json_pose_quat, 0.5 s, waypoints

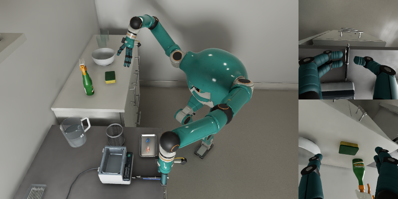R 455 -422 928, 44 -12 -89, 27 96 0, 126, tips 0 -75 146, 12 74 147, -12 74 147. L 760 240 770, 10 0 -99, 70 71 7, 24, tips 0 21 129, 12 -20 130, -12 -20 130. Camera 1052 478 1570, -49 -54 -68, -73 68 0
{"right": {"position": [0.455, -0.422, 0.928], "rotation": [0.232, 0.130, 0.964, -0.033], "gripper": 0.126, "thumb": [0.000, -0.075, 0.146], "index": [0.012, 0.074, 0.147], "middle": [-0.012, 0.074, 0.147]}, "left": {"position": [0.760, 0.240, 0.770], "rotation": [0.048, 0.382, 0.923, 0.020], "gripper": 0.024, "thumb": [0.000, 0.021, 0.129], "index": [0.012, -0.020, 0.130], "middle": [-0.012, -0.020, 0.130]}}

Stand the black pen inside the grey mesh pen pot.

{"left": {"position": [0.758, 0.239, 0.737], "rotation": [0.036, 0.383, 0.923, 0.033]}}
